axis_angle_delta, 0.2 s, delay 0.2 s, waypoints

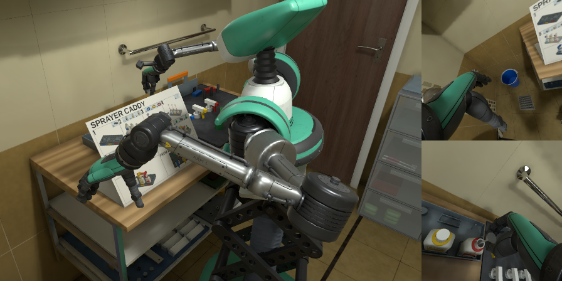R 555 -305 196, 5 -5 -100, 79 -60 7, 13, tips 15 33 124, 24 61 125, 6 61 124, -10 43 56, -22 42 51. L 302 438 282, -1 0 -100, -100 0 1, 96, tips 15 12 123, 21 -106 124, 4 -106 125, -12 -107 122, -28 -104 102. Base. Camera -43 959 797, 21 -83 -52, -96 -27 4

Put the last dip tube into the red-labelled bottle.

right position: 0.0 0.0 -2.5; rotation: 0.32 0.95 -0.03 1.1; gripper: 0.0; thumb: 0.1 1.0 -0.3; index: -0.1 -0.7 -0.2; middle: 0.0 -0.6 -0.3; ring: 0.0 -0.1 0.0; little: 0.1 -0.1 0.1
left position: -0.1 0.1 0.1; rotation: -0.26 -0.82 0.52 0.4
base: 0.0 0.0 0.0
